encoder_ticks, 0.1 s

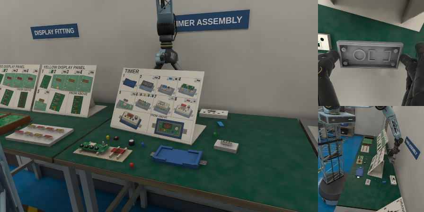R joints -29 77 16 71 -27 38 -76, 659 478 950, -4 -3 -100, -66 75 0, 133, tips 0 -82 176, 30 99 175, 0 75 178, -30 99 175. Torso joints 872. Base. Camera 86 -453 1216, 46 82 -34, 86 -50 -5
1717,2927,2231,2858,1746,2483,1179,133,0,-82,176,30,99,175,0,75,178,-30,99,175,872,0,0,2048

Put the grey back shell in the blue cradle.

1731,2864,2240,2904,1754,2510,1179,118,0,-75,177,30,99,175,0,65,180,-30,99,175,872,0,0,2048
